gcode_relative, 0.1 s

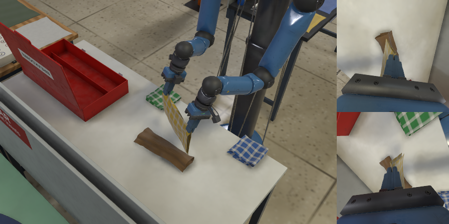R 481 -129 208, 30 -13 -94, -86 38 -33, 2. L 579 91 210, 30 -13 -94, 86 -38 33, 2. Base. Camera 1365 650 1305, -52 -45 -72, -67 74 3

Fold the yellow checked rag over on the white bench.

T1 G91 G1 X-9.0 Y-0.2 Z-7.1 A0.0 B0.0 C-1.4 S0.0
T2 G91 G1 X-4.8 Y-2.3 Z-6.6 A0.0 B0.0 C-1.4 S0.0
